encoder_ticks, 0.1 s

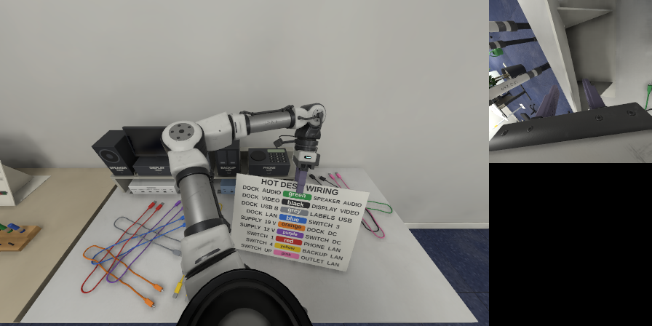R joints -29 103 88 101 -131 -103 25, 591 -178 254, -50 9 -86, 85 -17 -51, 46. Torso joints 677. Base. Head 0 43. Camera 253 0 673, 73 0 -68, 0 -100 0
1721,3225,3048,3202,555,880,2334,46,677,0,0,2048,2047,2537

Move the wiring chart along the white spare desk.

1713,3213,3056,3226,567,896,2325,24,677,0,0,2048,2047,2537
